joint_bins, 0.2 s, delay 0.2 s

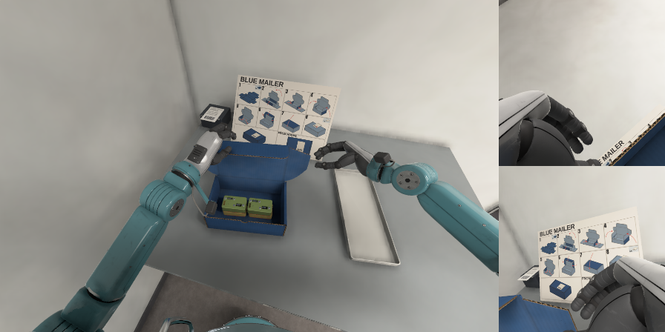R joints 22 49 -28 101 72 -29 48, 531 -206 215, 18 85 -50, 98 -20 0, 25, tips 15 26 124, 21 66 125, 4 67 125. L joints 12 15 -25 114 10 -18 7, 530 56 278, 75 -41 -52, -45 25 -85, 20, tips 15 -32 124, 21 -66 126, 4 -66 125. Torso joints 390. Base. Head 0 48. Camera 120 0 644, 67 0 -74, 0 -100 0

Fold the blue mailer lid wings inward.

128 128 128 128 128 128 128 65 128 128 128 128 128 128 128 128 128 128 129 128 127 128 131 128 103 128 127 128 128 128 128 128 128 128 128 128 128 128 128 128
